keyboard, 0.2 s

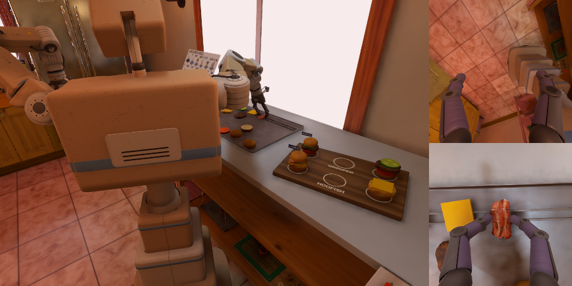R 245 546 1287, 29 94 19, 54 0 -84, 31, tips 0 -23 146, 0 24 147. L -633 363 968, 0 100 0, 99 0 13, 126, tips 0 75 146, 0 -74 147. Base. Camera 572, -3 49 87, 100 5 0

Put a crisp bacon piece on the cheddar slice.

R> r3 x16 thumb 0 1 0 index 0 -2 0
